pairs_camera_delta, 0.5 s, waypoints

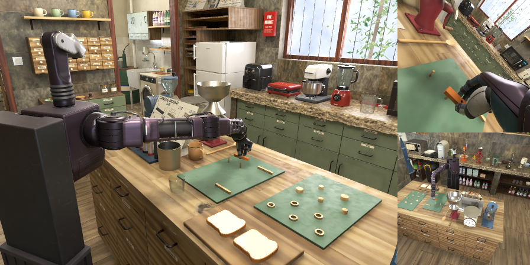R 205 110 1332, 0 94 33, 59 -27 76, 10, tips 12 27 104, 20 50 105, 5 49 106, -8 36 47, -18 35 43. Base. Camera 1537, -1 -94 -33

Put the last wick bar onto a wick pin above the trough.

position x=+0 y=+0 z=+0 grip=-10 thumb thumb_x=+0 thumb_y=+9 thumb_z=-3 index index_x=-1 index_y=-4 index_z=-1 middle middle_x=+0 middle_y=-7 middle_z=-3 ring ring_x=+0 ring_y=+0 ring_z=+0 little little_x=+0 little_y=+0 little_z=+1 | base forward=+45 left=+73 turn_left=-0.8
